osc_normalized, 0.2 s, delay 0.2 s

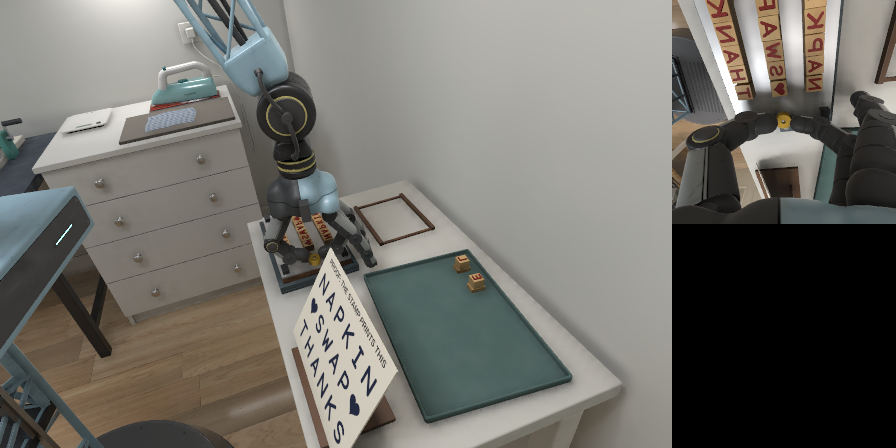R 543 179 40, 0 1 -100, 100 6 0, 15, tips 0 -20 158, 30 95 176, 0 18 159, -30 95 176. Base. Camera 583 -400 502, 1 82 -57, 99 -9 -12

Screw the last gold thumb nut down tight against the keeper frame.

[0.002, 0.005, 0.000, 0.004, -0.024, 0.108, 0.81, 0.000, -0.017, 0.006, 0.000, 0.000, 0.000, 0.000, 0.021, 0.013, 0.000, 0.012, 0.002, 0.000, 0.000, 0.000]
